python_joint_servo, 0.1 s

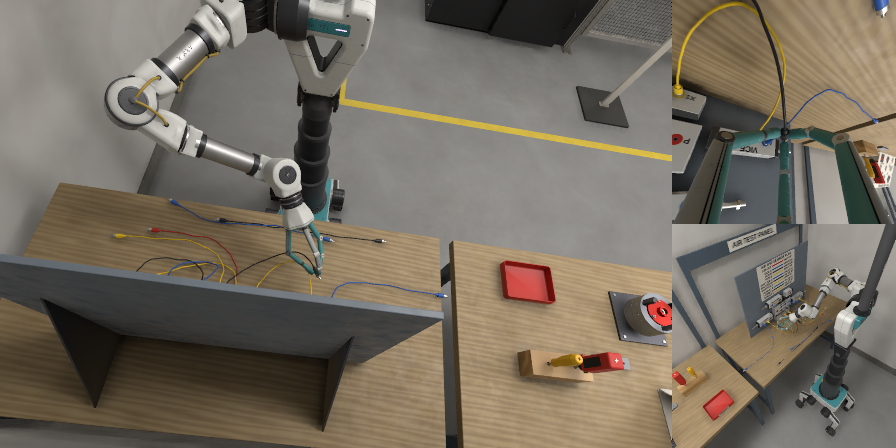R joints 85 33 -126 121 6 -50 35, 553 65 954, 59 43 -68, -24 90 36, 13, tips 0 -11 200, 8 8 198, -13 8 199. Torso joints 456. Base. Camera 911 23 1964, -45 7 -89, -10 99 13
arm.servo_j([1.478, 0.580, -2.202, 2.118, 0.101, -0.873, 0.609])
arm.gripper.move(0.013)
arm.move_thumb(0.000, -0.011, 0.200)
arm.move_index(0.008, 0.008, 0.198)
arm.move_middle(-0.013, 0.008, 0.199)
torso.move(0.456)
base.move(0.000, 0.000, 0.000)

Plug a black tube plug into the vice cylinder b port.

arm.servo_j([1.469, 0.556, -2.169, 2.116, 0.161, -1.041, 0.710])
arm.gripper.move(0.000)
arm.move_thumb(0.000, -0.002, 0.197)
arm.move_index(0.001, -0.004, 0.194)
arm.move_middle(-0.014, 0.008, 0.199)
